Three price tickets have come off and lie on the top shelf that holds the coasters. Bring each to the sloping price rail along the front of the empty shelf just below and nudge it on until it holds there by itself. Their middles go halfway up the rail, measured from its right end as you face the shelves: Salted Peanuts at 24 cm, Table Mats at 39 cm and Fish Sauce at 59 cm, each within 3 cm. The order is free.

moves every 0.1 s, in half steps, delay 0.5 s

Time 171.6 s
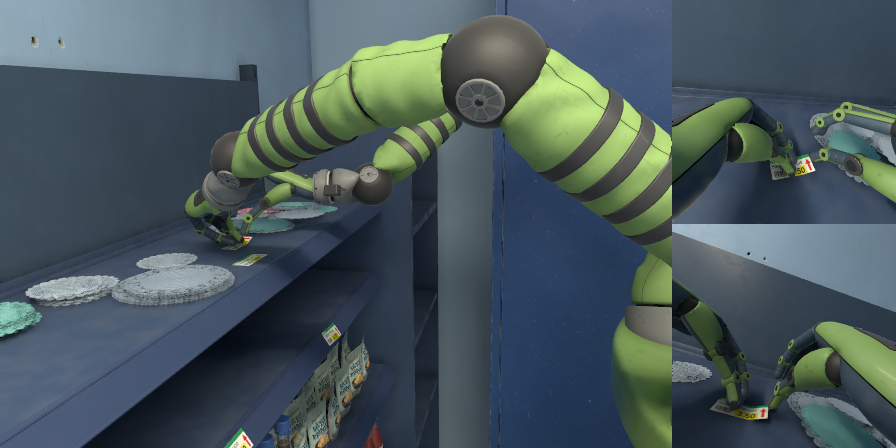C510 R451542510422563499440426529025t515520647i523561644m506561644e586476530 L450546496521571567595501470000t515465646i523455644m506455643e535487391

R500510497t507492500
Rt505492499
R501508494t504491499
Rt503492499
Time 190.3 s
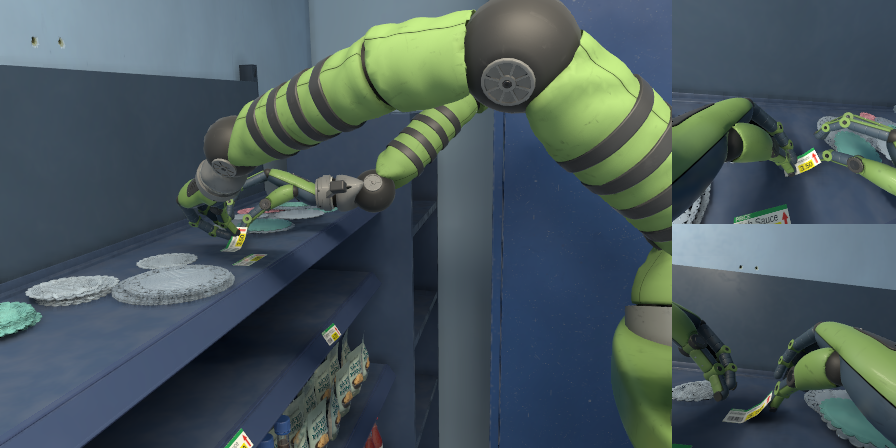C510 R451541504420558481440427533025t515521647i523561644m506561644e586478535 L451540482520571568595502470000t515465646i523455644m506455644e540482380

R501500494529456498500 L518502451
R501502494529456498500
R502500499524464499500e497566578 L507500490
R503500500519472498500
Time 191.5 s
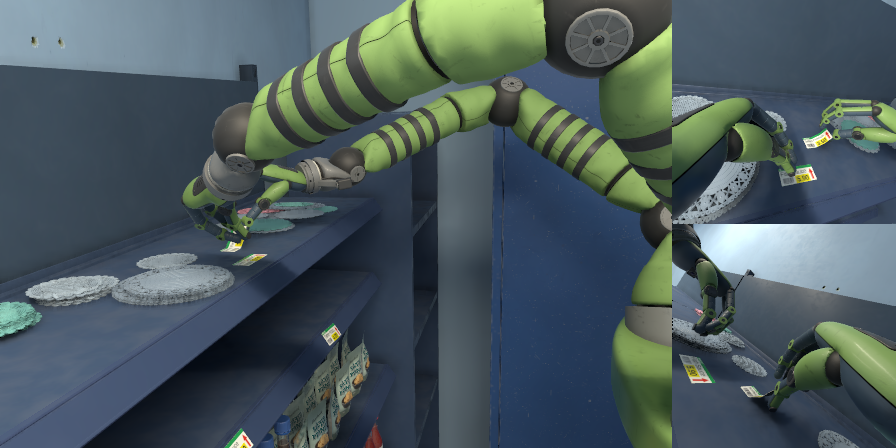C510 R451542500438571466438430466025t515521647i523561644m506561644e587496560 L458537463521571567595501470000t515465646i523455644m506455644e549476367

R505502494529460495500
R505502494530458497500
R505502494532456496500
R504502492532456496500
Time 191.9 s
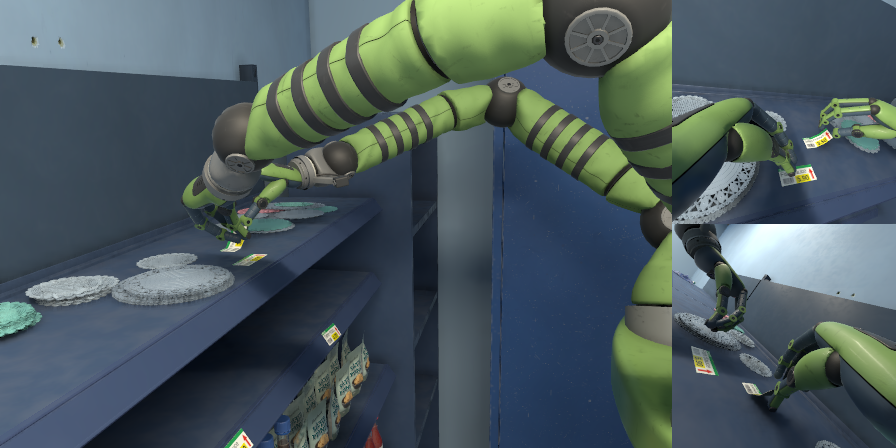C510 R450542500443574464443433452025t515521647i523561644m506561644e584492554 L458537463521571567595501470000t515465646i523455644m506455644e549476367

R504502492532456496500
R505502491530460497500
R506500495522470499500
hold
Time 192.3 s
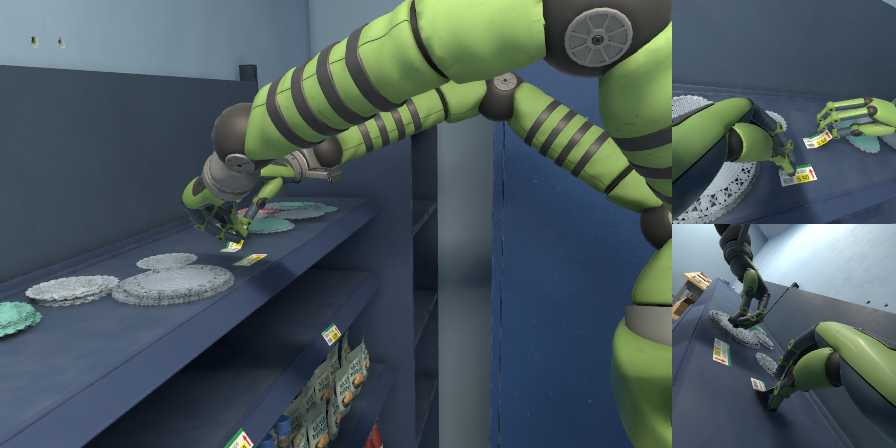C510 R451543499452580465455443431025t515521647i523561644m506561644e579491545 L458537463521571567595501470000t515465646i523455644m506455644e549476367

hold
R504498499502498499500
hold
hold
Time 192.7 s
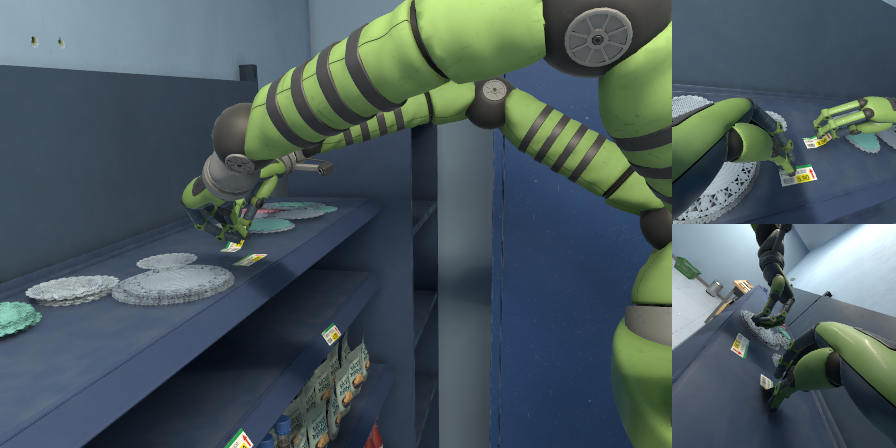C510 R452544498460586468471456415025t515521647i523561644m506561644e572494537 L458537463521571567595501470000t515465646i523455644m506455644e549476367

R501496502t500503500i500497500m500497500
R502492503t500505500i500495500m500495500
R502490503i500495500m500494500
R504490505t500505500i500495500m500494500
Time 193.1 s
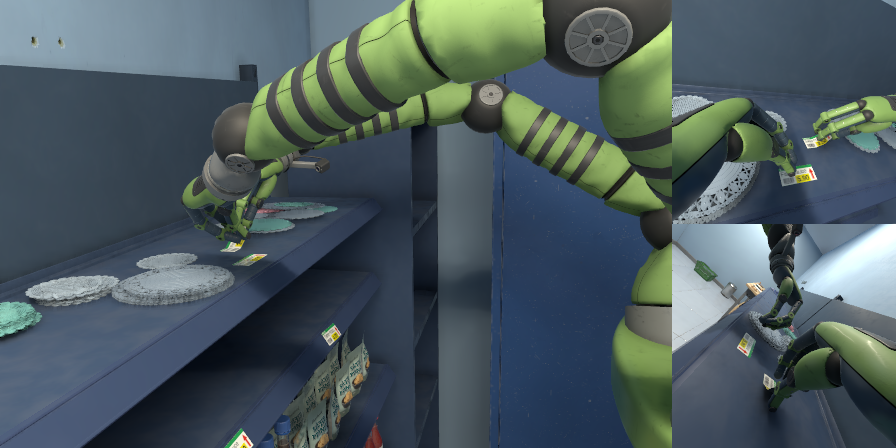C510 R452544498462587469474458413025t515521647i523561644m506561644e571495536 L458537463521571567595501470000t515465646i523455644m506455644e549476367

R504490505t500504500i500495500m500494500
R504494505t500504500i500495500m500494500
R505496506t500504500i500494500m500494500
R505498506t500504500i500494500m500494500
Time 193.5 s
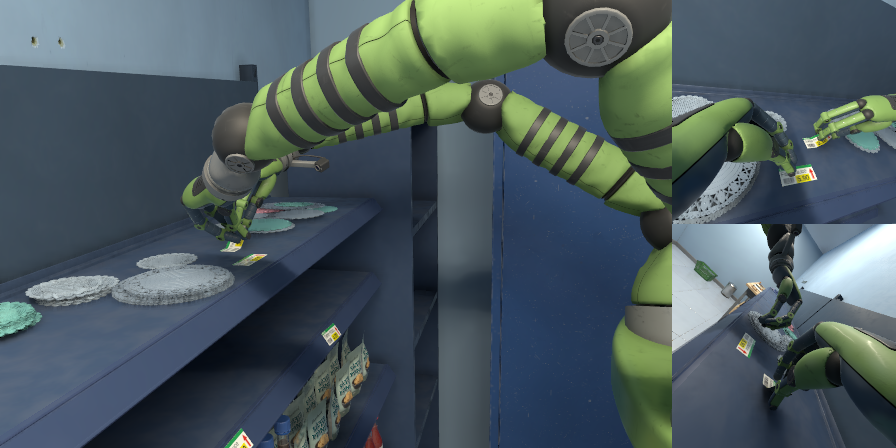C510 R452543498462587469474458413017t515524647i523556644m506556644e571495536 L458537463521571567595501470000t515465646i523455644m506455644e549476367

R505500506i500494500
R505500506t500503499i500499499m500499499
R505502506t500503500i499497498m500497498
R505500506t501509500i498494497m499496497
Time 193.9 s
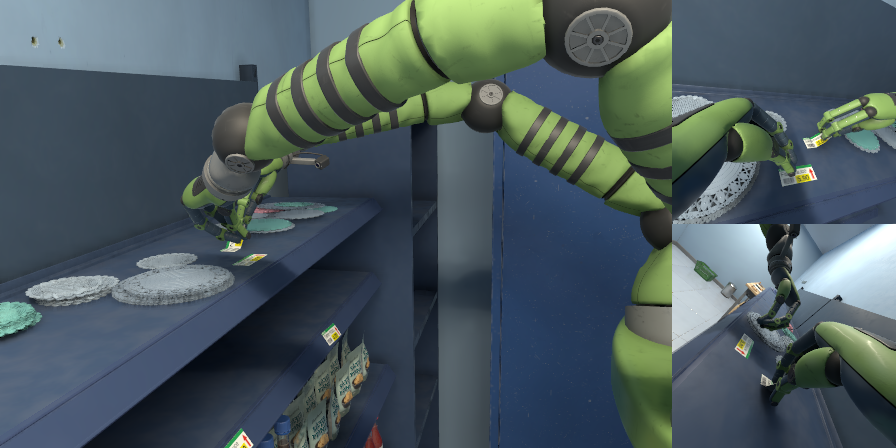C510 R452542499462587469474458413005t515529647i523550644m506549644e571495536 L458537463521571567595501470000t515465646i523455644m506455644e549476367

Rt501514500i498491496m499494497
R504496502t501513499
R503488500t501512499i498491496m500493497
R502484493
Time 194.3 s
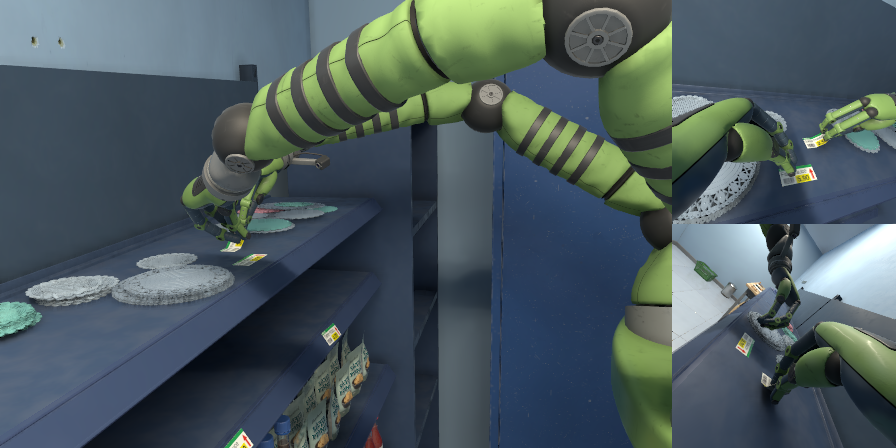C510 R452543499462587469474458413002t515531646i523547644m506547644e571495537 L458537463521571567595501470000t515465646i523455644m506455644e549476367

R500474490m500494497
R499468486i498492496
R499458483
R503452480
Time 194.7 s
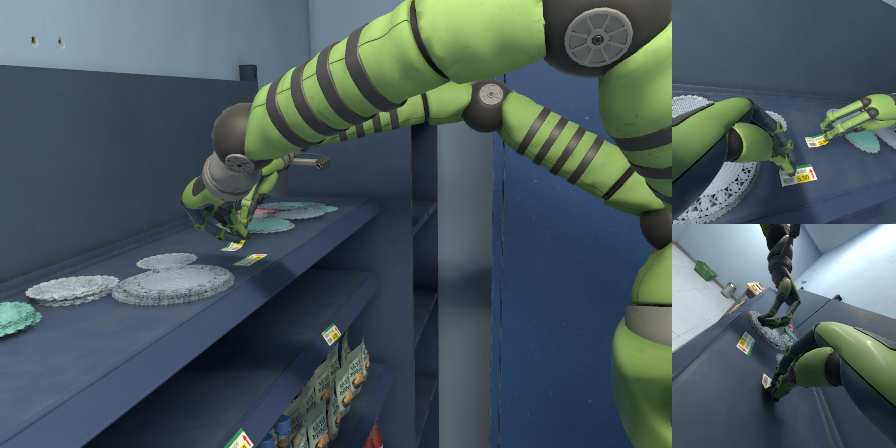C510 R453543500462587469474458413000t515533647i523545643m506546644e572495537 L458537463521571567595501470000t515465646i523455644m506455644e549476367

R511440479
R518436481
R519448488
R514466492
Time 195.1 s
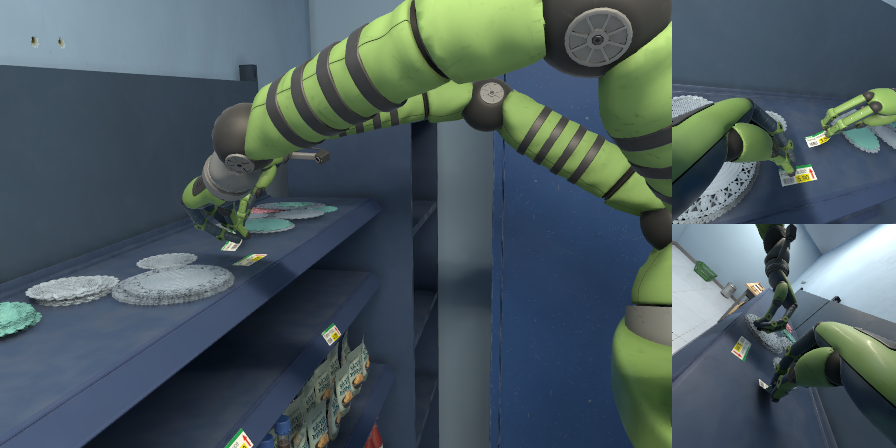C510 R452539498462587469474458413000t515533647i523545643m506546644e571494535 L458537463521571567595501470000t515465646i523455644m506455644e549476367

hold
R504494499
hold
hold
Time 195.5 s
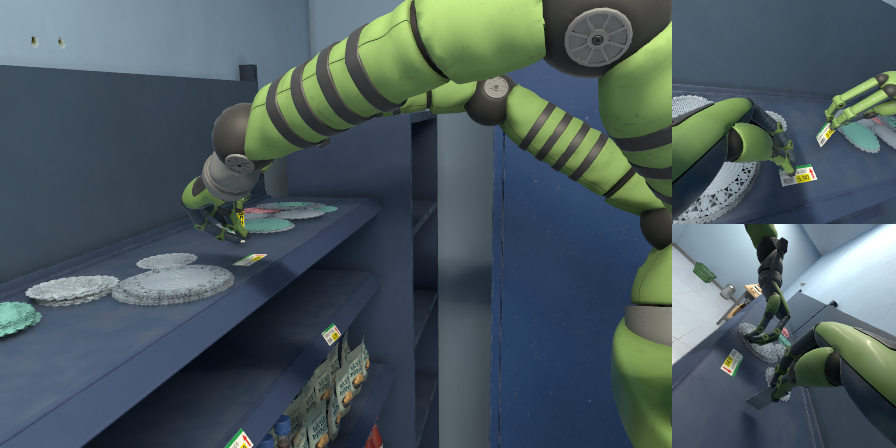C510 R454530495462587469474458413000t515533647i524545643m506546644e573491533 L458537463521571567595501470000t515465646i523455644m506455644e549476367

hold
hold
R504498502
hold
hold
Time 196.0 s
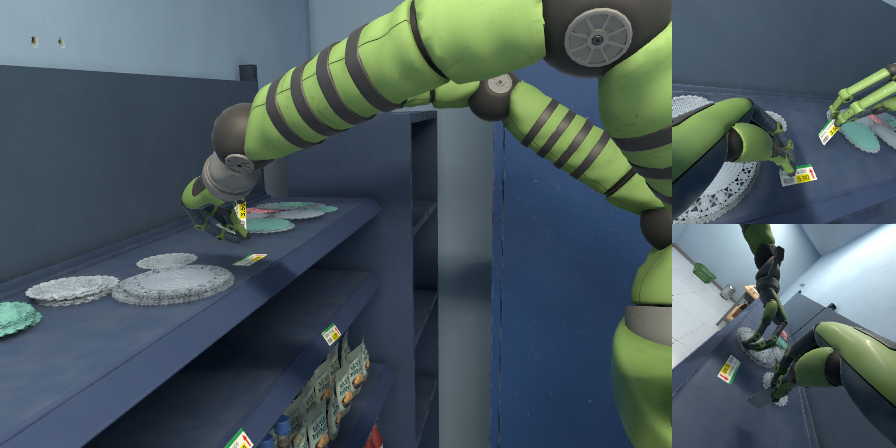C510 R454528495462587469474458413000t515533647i524545643m506546644e574490532 L458537463521571567595501470000t515465646i523455644m506455644e549476367

R543492510501500504500e540468529
R585486518500498510500
R624484530502498519500
R642490534502498526500
R647502540503498530500
R647514546504496532500
R642526552504496532500
R638534558506496534500t500512499i498493497
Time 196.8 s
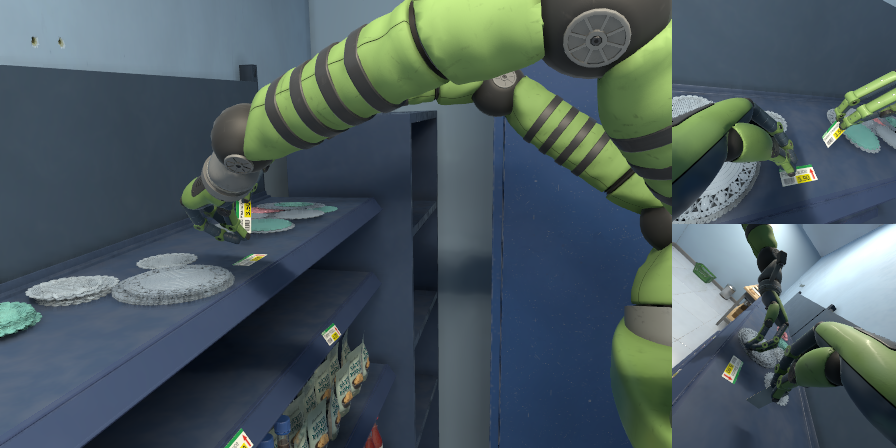C510 R460527497459586469475457413000t515533647i524545643m506546644e584482539 L458538463521571567595501470000t515465646i523455644m506455644e549476367

R632546563506496534500
R625554567504496535500
R617566569504496535500
R609574573504496535500
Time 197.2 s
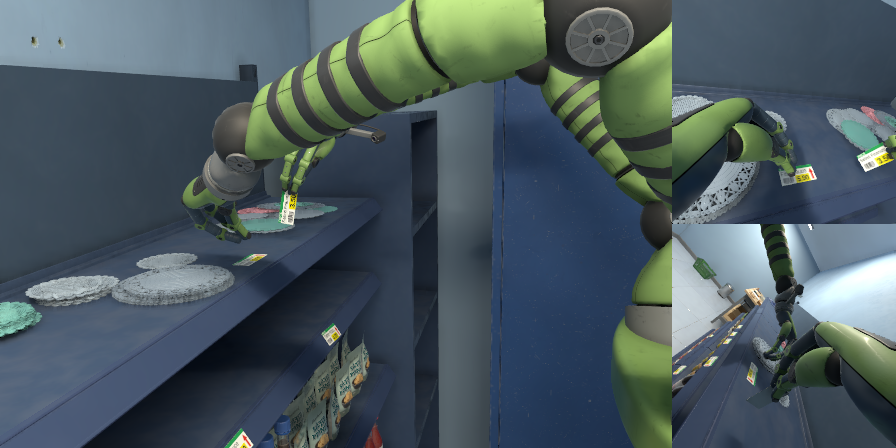C510 R482527503446579470483455412000t515533647i524545643m506546644e607470548 L458537463521571567595501470000t515465646i523455644m506455644e549476367

R600582574504496535500
R593590578504496535500
R581598579504496535500
R570606580504496535500e496550566
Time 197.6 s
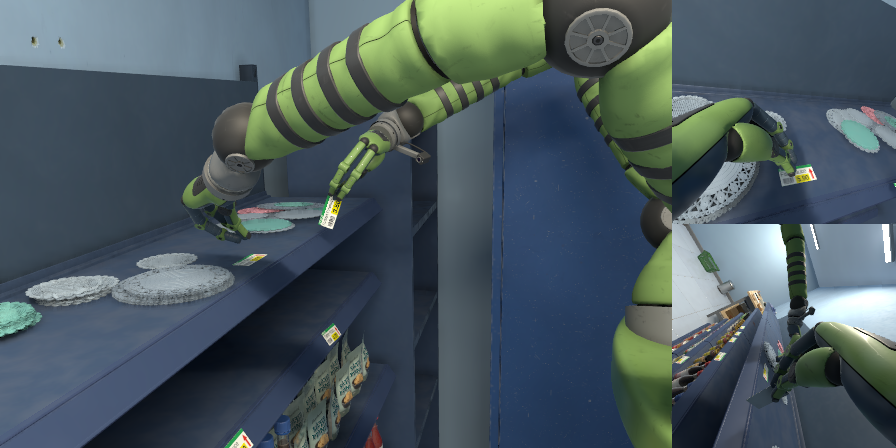C510 R501533513433568471493455411000t515533647i524545644m506546644e625466552 L458537463521571567595501470000t515465646i523455644m506455644e549476367

R555612578504498535500e481568580
R544620577504498535500e472584592
R529624574504498535500
R514628570506498534500
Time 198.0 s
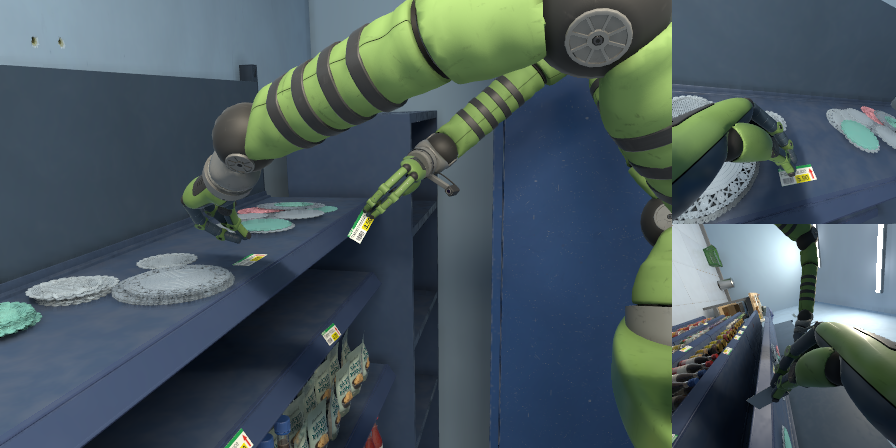C510 R515546525422555471503457410000t515533647i524545644m506546644e630467557 L458537464521571567595501470000t515465646i523455644m506455644e549476367

R496632564505498529500
R480632559505498526500
R465622547503498518500
R455610540
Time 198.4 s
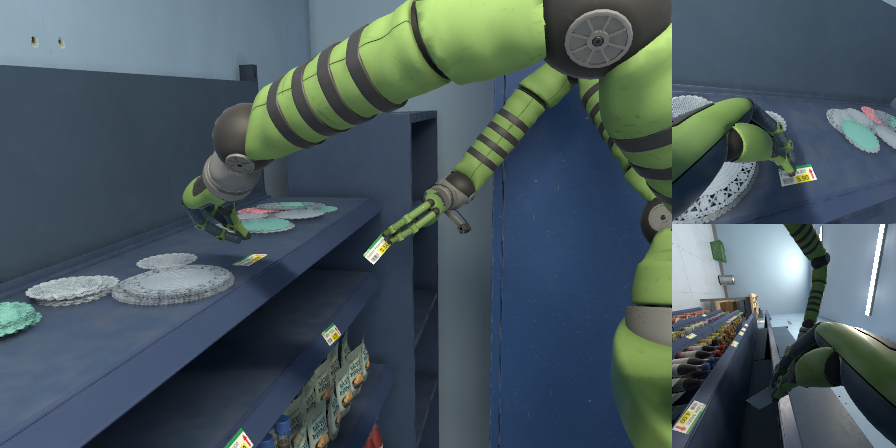C510 R523563537413540470512460409000t515533647i524545644m506546644e626479570 L458537464521571567595501470000t515465646i523455644m506455644e549476367

R457584536501500504500
R462558537
R470538536503506500500
R474528532506510498500
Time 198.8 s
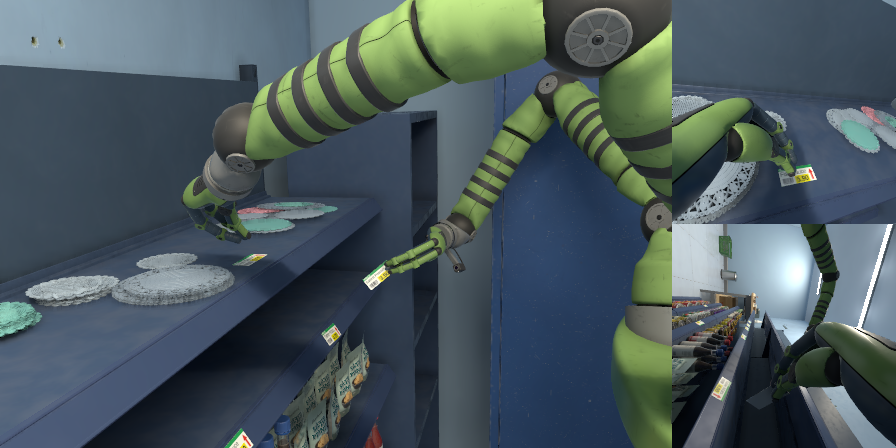C510 R522582548408526470520464409000t515533647i524545644m506546644e618498583 L458537464520571567595501470000t515465646i523455644m506455644e549476367

R475524527512516496500
R476520521516522495500t501512499m500495498
R477518516521528494500
R478516507522532493500
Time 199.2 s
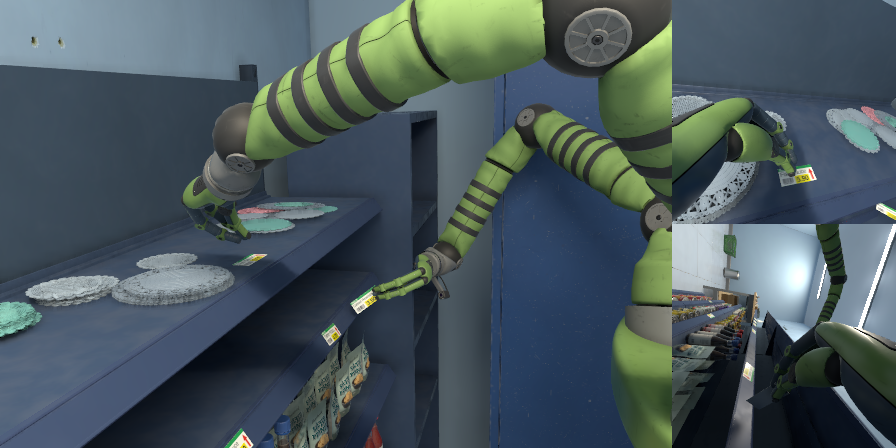C510 R515595554408523469522465409000t515533647i524545644m506546644e612511587 L458537464521571567595501470000t515465646i523455644m506455644e549476367

R480514500522534493500
R482512496522532493500
R485510497516524495500
R489508499509514495500
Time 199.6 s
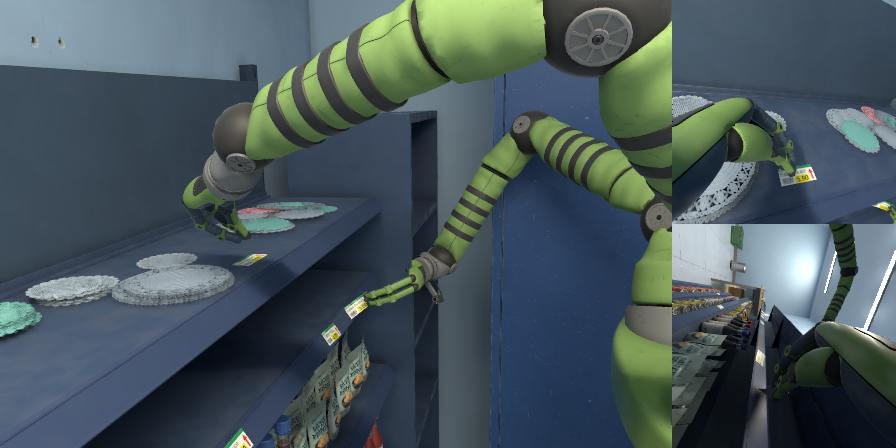C510 R511599559406526479513471405000t515533647i524545644m506546644e611511587 L458537464521571567595501470000t515465646i523455644m506455644e549476367

R493506500
hold
hold
hold
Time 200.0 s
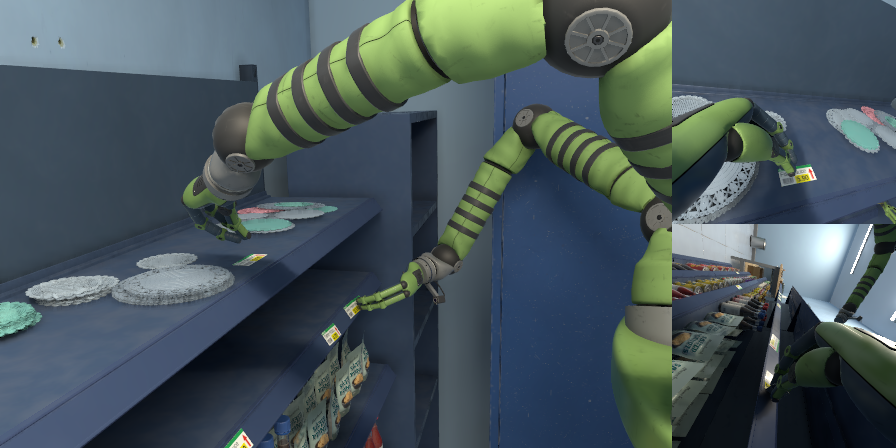C510 R507602560405531499496482402000t515533647i524545643m507546644e612507586 L458537464521571567595501470000t515465646i523455644m506455644e549476367

Rt501500500i500504500m500504500
hold
Ri500504500m499504500
Rt500499500i499504500m499504500
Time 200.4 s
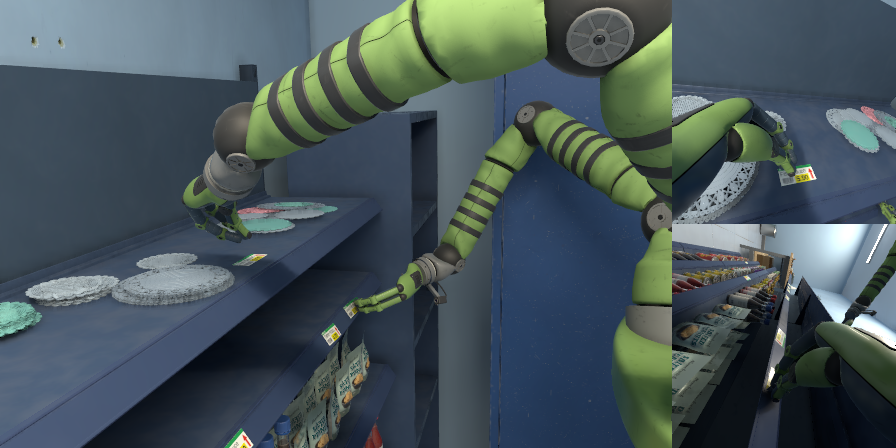C510 R506603560405532503491484402000t514533647i524545644m507546644e612507585 L458537464521571567595501470000t515465646i523455644m506455644e548476367

Ri499504500m500504499
Ri500504500m501504499
Ri501504500m501505500
Ri502505500m501505501
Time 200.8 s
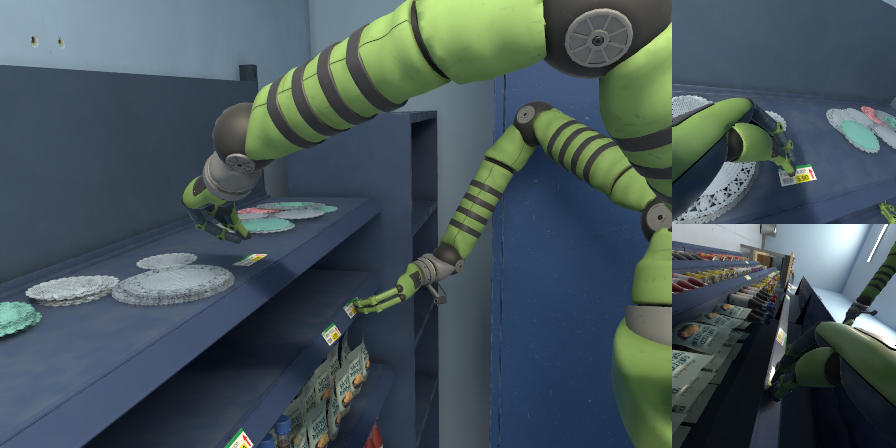C510 R506603561405532504491485402000t514534646i524549644m507550645e612507585 L458537464521571567595501470000t515465646i523455644m506455644e548476367

hold
Rm500501501
hold
hold
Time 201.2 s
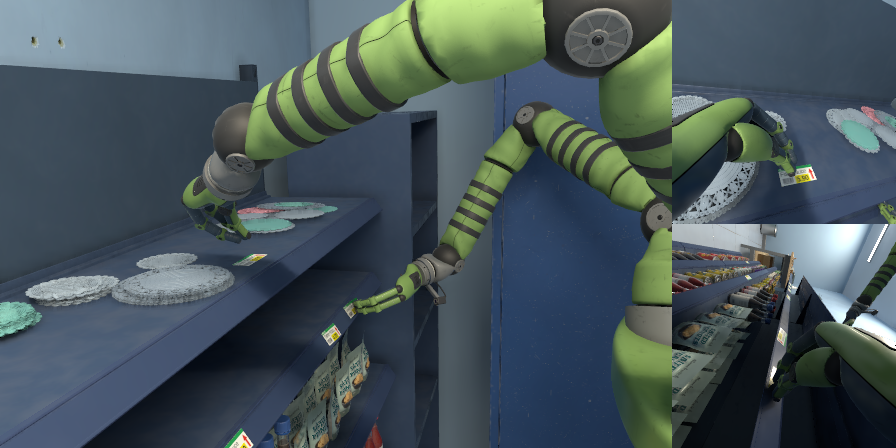C510 R506603561405532504491485402005t514534646i523554644m507555644e612507585 L458537464521571567595501470000t515465646i523455644m506455644e549476367

R499498496507510500500
R500496490515520496500
R499496486521528494500
R499496483522532493500
R499498483522534493500t500499500
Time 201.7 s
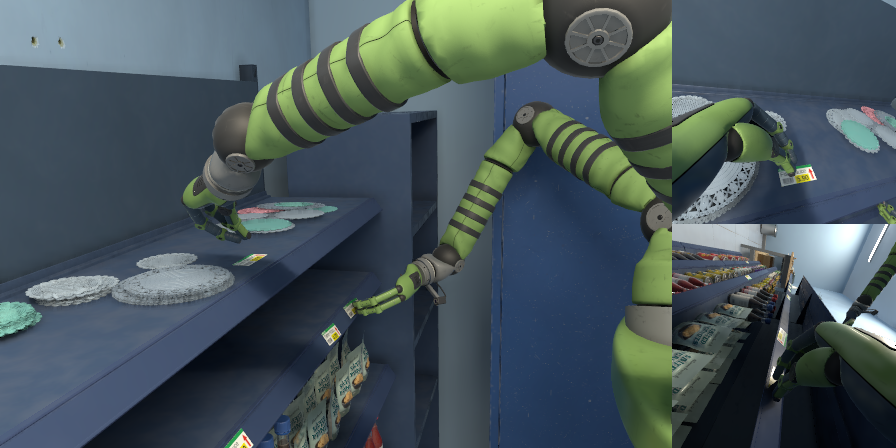C510 R506603561405532504491485402008t514534646i525558644m507558645e612507585 L458537464521571567595501470000t515465646i523455644m506455644e549476367

R498498484524534492500
R498498484524534492500
R498500484523532490500i500500501
R499502488517524492500i499498501e470484475
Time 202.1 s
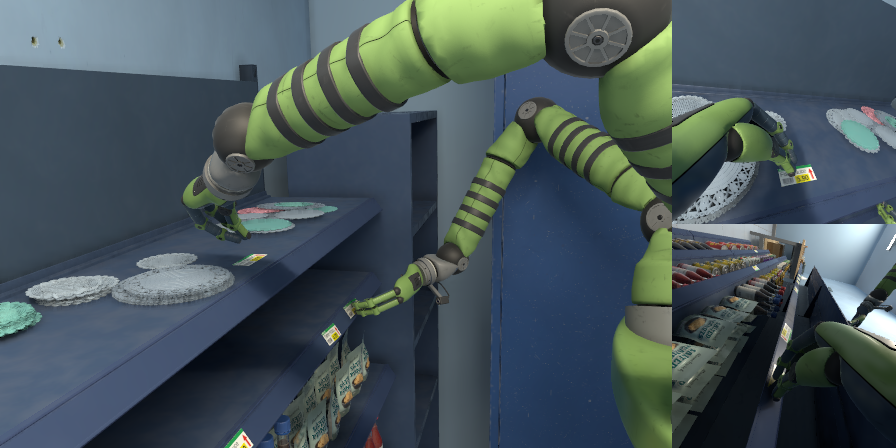C510 R505603560407533518478493403009t514534646i525558644m507558645e612503584 L458537464521571567595501470000t515465646i523455644m506455644e549476367

R499502496i499498501e482494486
hold
Ri501503502
Ri502507502
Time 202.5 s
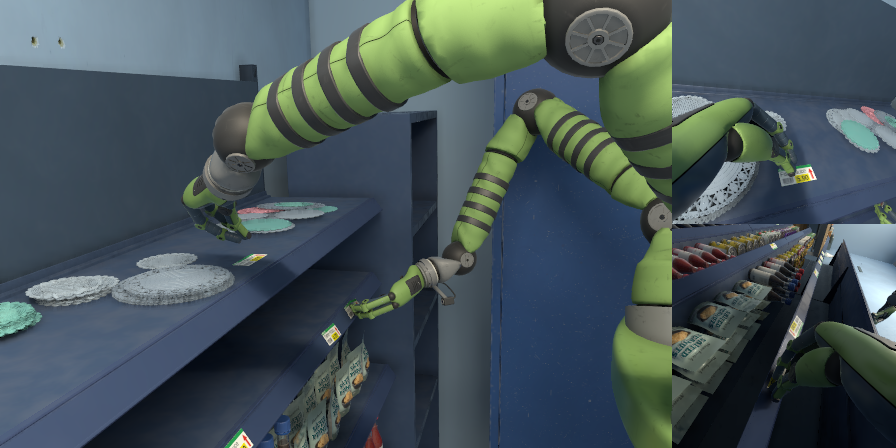C510 R505603559414533538461506408009t514533646i524556643m507558645e609499579 L458537464521571567595501470000t515465646i523455644m506455644e549476367

hold
Ri501503501
Rt500499500i500500501
R498502501i500499500m500501500
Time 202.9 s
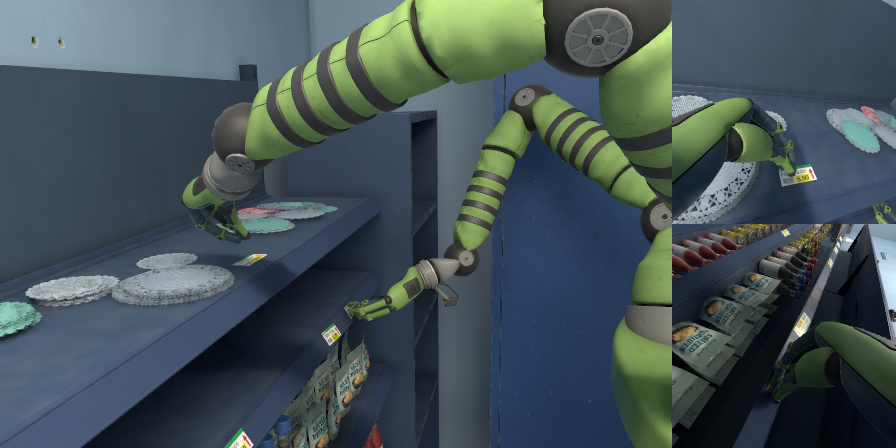C510 R505603558417533545456511411009t514532646i523554643m507558645e607497577 L458537464521571567595501470000t515465646i523455644m506455644e549476367

R497500502496502495500t500498500i500501500m500502500
R497498502493502488500t500497500i500503500m500503500
R495496504491502482500t500496501i500505501m500503500
R496496501489502479500t501490501i500508501m500505500
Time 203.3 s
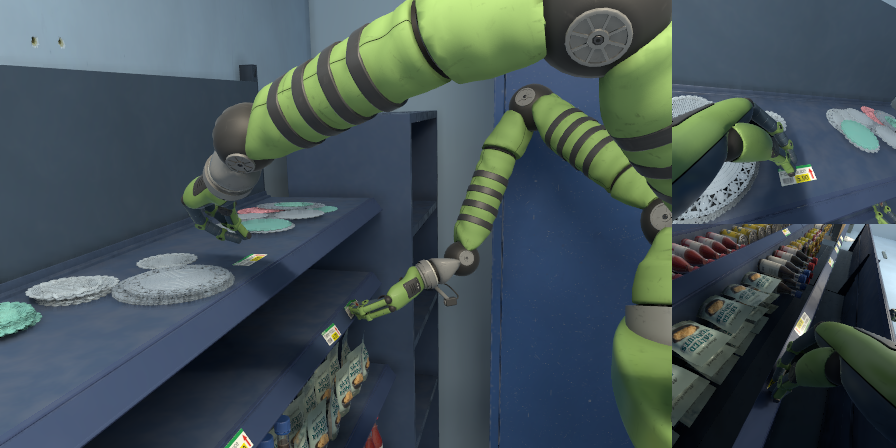C510 R505603558417533545456511411008t514532646i524554643m507558645e607497577 L458537464521571567595501470000t515465646i523455644m506455644e548476367

R494496502487504477500t501488500i500510501m500504499
R493494500487504477500t502490499i500510501m499503499
R493494500487504477500t501497500i500509502
R494494502489502479500i501505502m499499500
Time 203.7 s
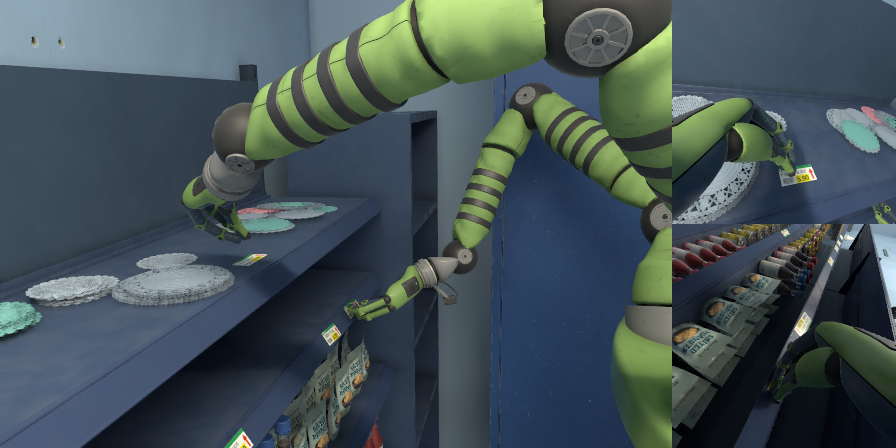C510 R505603558419538545456511411011t513531646i523554643m507560645e607496576 L458537464521571567595501470000t515465646i523455644m506455644e549476367

R498496514492502483500t500505500i500501501
R504498528t500510500i500497500m500498500
R509500541t501515500i499494499m500497499
R511500547t501511500i500493499m500496499
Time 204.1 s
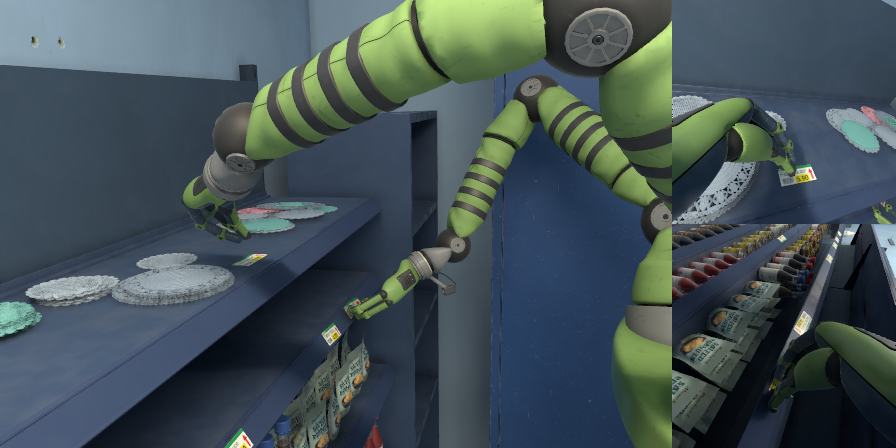C510 R505603558426551543456511411026t515520647i522560642m506562643e609492574 L458537464521571567595501470000t515465646i523455644m506455644e548476367

R514500547496496501500t500502500i500498500m500498500
R513500546494492502500t499500500i500498501m500497501
R511502544t499498499i500497500
R511502540497496502500t500498500i500496500m500496500e542534538
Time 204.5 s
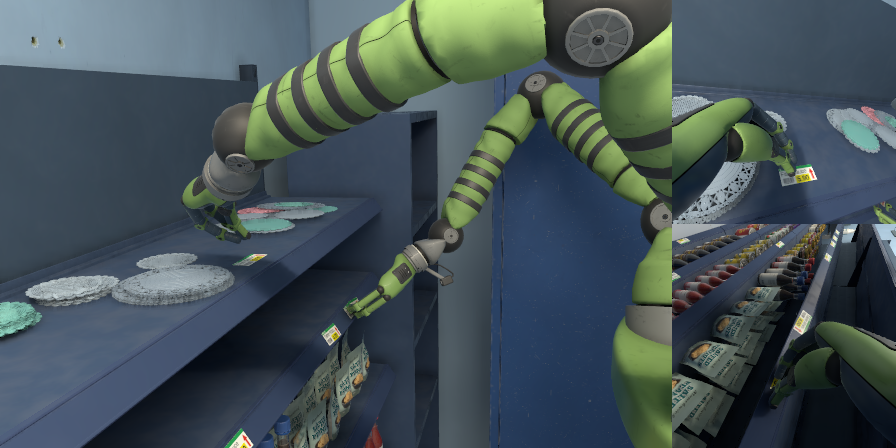C510 R505603561430558542456511411014t515529647i522557642m506560642e611491575 L458537463521571567595501470000t515465646i523455644m506455644e549476367

R520494533496496501500t500497500i500495499e547526532
R527482509492492503500t500493500i500502500m501500500e558522529 L503498500
R528480504494492502500t500491500i500506501m500504501e549512521
R520484500e533508513 L504498495
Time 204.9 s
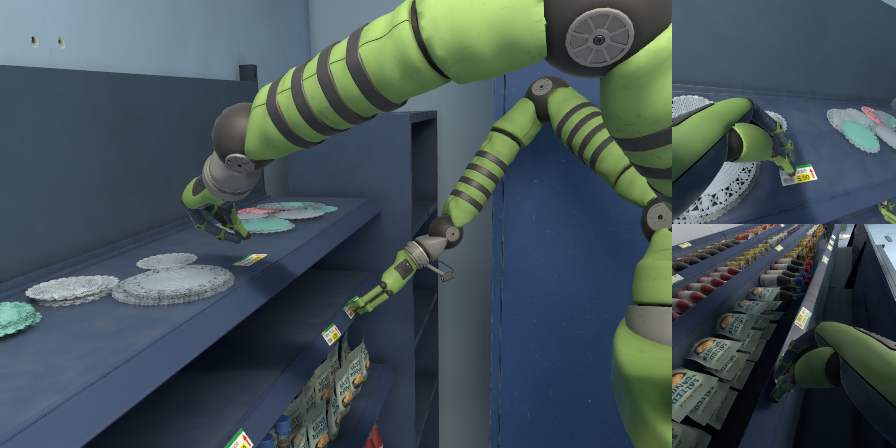C510 R507603564427558537460508409015t515532647i523561644m506563645e618495581 L458537463521571567595501470000t515465646i523455644m506455644e549476366

Rm500503500
hold
R506500501 L504498502
L504496502
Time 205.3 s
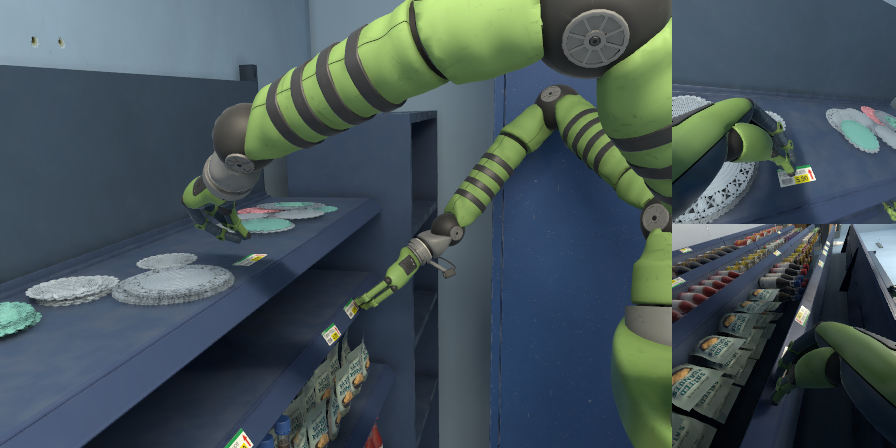C510 R510602569426559533462505407018t515525647i523558644m506558644e626498586 L458537464521571567595501470000t515465646i523455644m506455644e549476367

R504500502
hold
Re484488489
Re473476478
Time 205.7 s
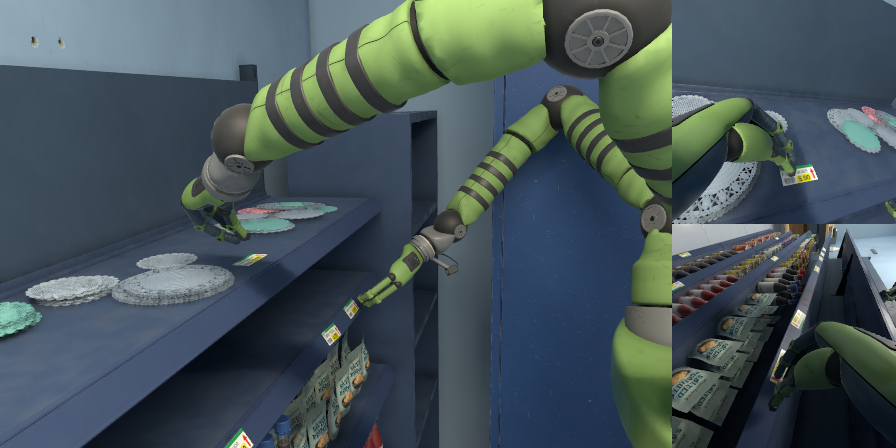C510 R511601568426559532464505407024t515521647i523561644m506561644e628499586 L458538463521571567595501470000t515465646i523455644m506455644e549476366

Re462464467
R500498497e459462463
Re458464462 L500500497
Re459464461
Re458468459
Re458470459
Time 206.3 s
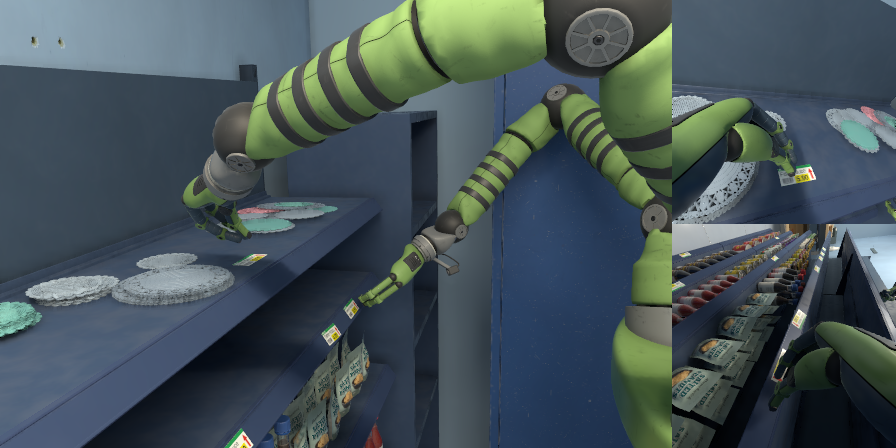C510 R511601569426559532464505407024t515521647i523561644m506561644e625496584 L459537464521571567595501470000t515465646i523455644m506455644e549476367

Re461472459 L502498499
hold
hold
hold
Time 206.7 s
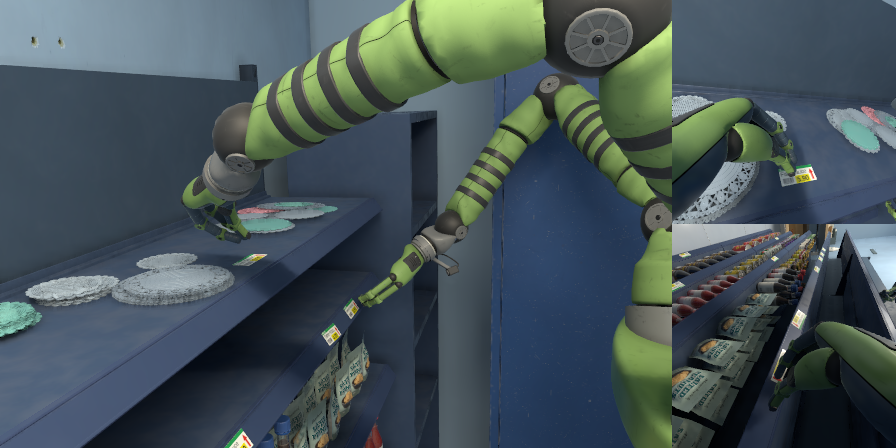C510 R511601568426559532464505407024t515521647i523561644m506561644e619490578 L458537464521571567595501470000t515465646i523455644m506455644e549476367

hold
hold
R504492495498502501500
R516468478492508506500
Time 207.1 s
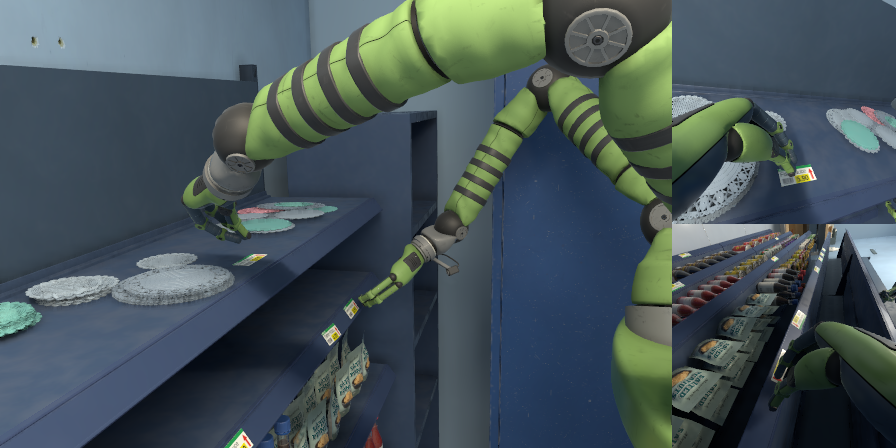C510 R511601568426559532464505407024t515521647i523561644m506561644e614487573 L458537464521571567595501470000t515465646i523455644m506455644e549476367

R527438456483514511500
R531416436475520514500 L503498498
R525406420472522516500
R510404409469522516500
R501404403469522516500
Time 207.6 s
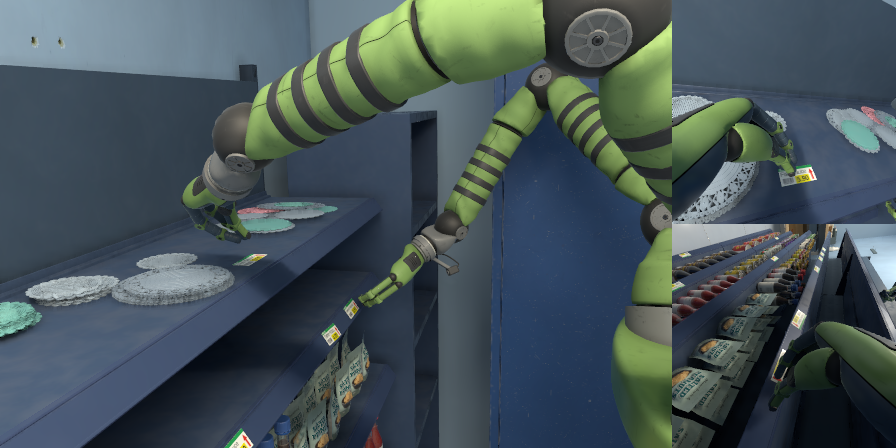C510 R511600568426559532463504407024t515521647i523561644m506561644e615486572 L458537464521571567595501470000t515465646i523455644m506455644e549476367

R494406401469522516500
R490408402468522514500
R486412400467522516500
R480412399467522516500
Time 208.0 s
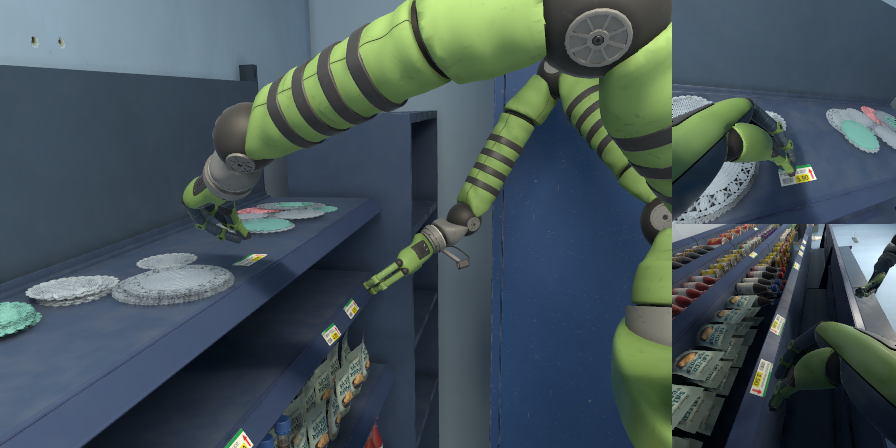C510 R515588559425557532454490412024t515521647i523561644m506561644e621477566 L458537464521571567595501470000t515465646i523455644m506455644e549476367

R476414397467522516500
R473414397465522514500
R471416396467520513500
R468418396466520511500
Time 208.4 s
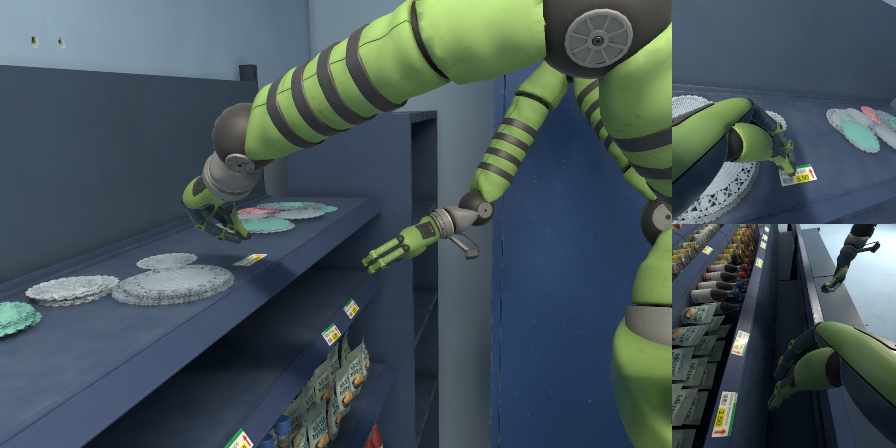C510 R514574544424557532446472421024t515521647i523561644m506561644e624470558 L458537464521571567595501470000t515465646i523455644m506455644e549476367

R465422398466520511500
R460426399466520511500
R454430401466520508500
R451432401466520508500
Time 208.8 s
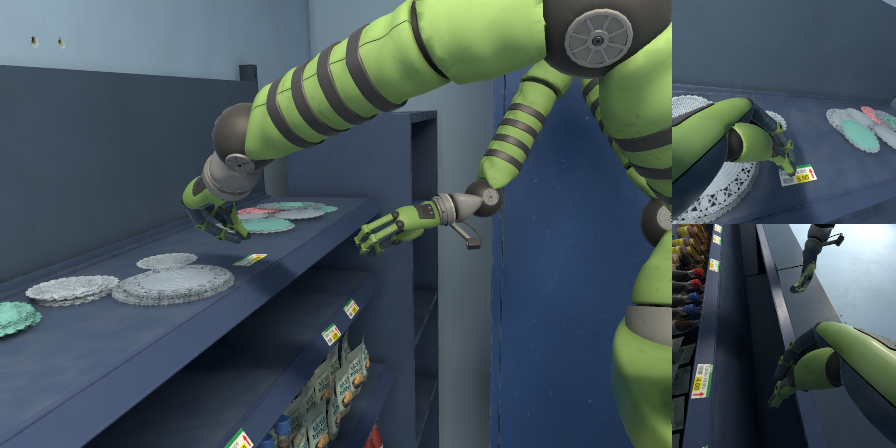C510 R510561528424557530440454435024t515521647i523561644m506561644e623466551 L458537464521571567595501470000t515465646i523455644m506455644e549476367

R444434402465520507500
R437438402465520507500
R425444406464518505500
R414452412464518505500
